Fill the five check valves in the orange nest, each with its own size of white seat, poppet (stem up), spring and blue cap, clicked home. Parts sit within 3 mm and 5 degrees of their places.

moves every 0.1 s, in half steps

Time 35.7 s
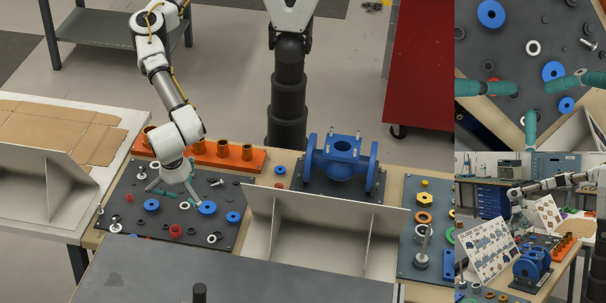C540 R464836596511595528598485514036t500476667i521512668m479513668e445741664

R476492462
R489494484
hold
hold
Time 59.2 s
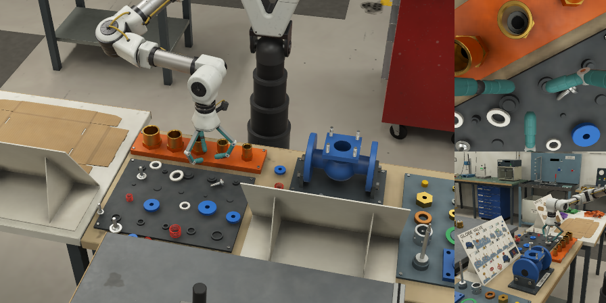C540 R477850649500600498533498406042t500473668i524513668m476514667e410773712

R436520383502472501500
R438518384502472501500
R443518393500472500500
R451514407500472500500
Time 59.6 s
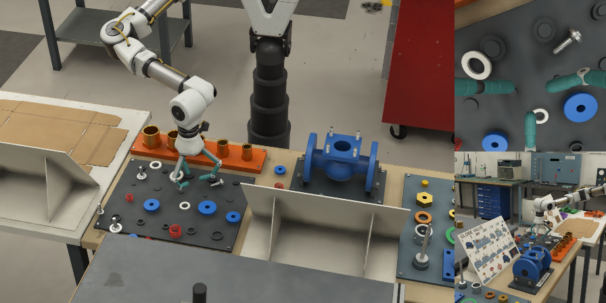C540 R465854626500600500550500414042t500473668i524513668m476514667e417770702

R462510428500476500500
R473506449499482502500
R485504473499490502500
hold
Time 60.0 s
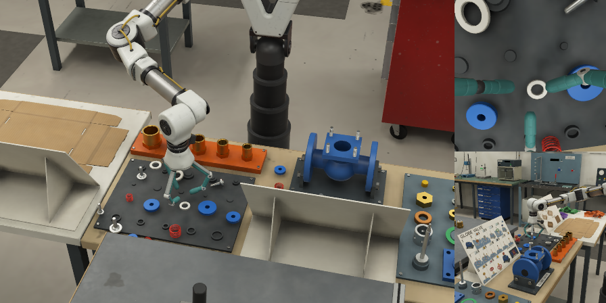C540 R461856617500600501559500419042t500473668i524513668m476514667e420769699

hold
hold
hold
hold
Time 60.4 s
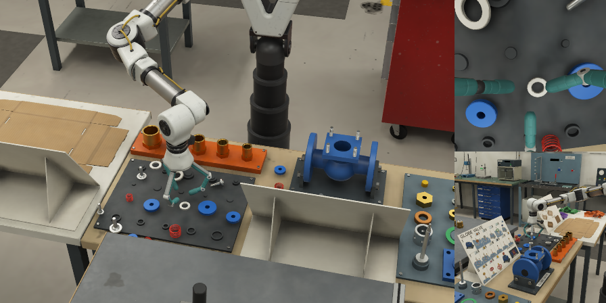C540 R460856617500600500559500419042t500473668i524513668m476514667e420769699

R502516501500496500500
R500534503500492500500
R500546503500490500500
R500540503499492502500
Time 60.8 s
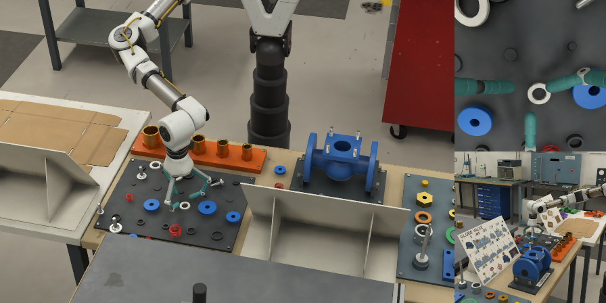C540 R460862617500600501562500422042t500473668i524513668m476514667e421771699

R502530501499492502500
R503520502500492500500e504502498
R503510502500494500500
R502502501
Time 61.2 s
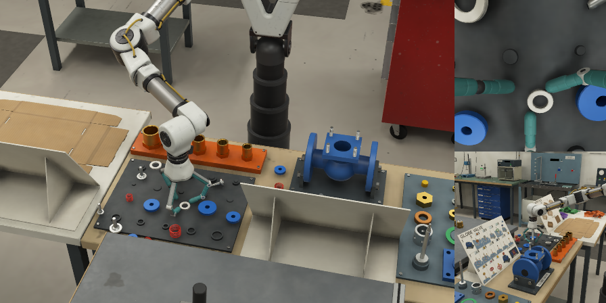C540 R460865617500600500566500424042t500473667i524513668m476514667e422773699

hold
hold
Rt500505500i496498500m504497500
hold
R503500502t500505500i496498500m504498500
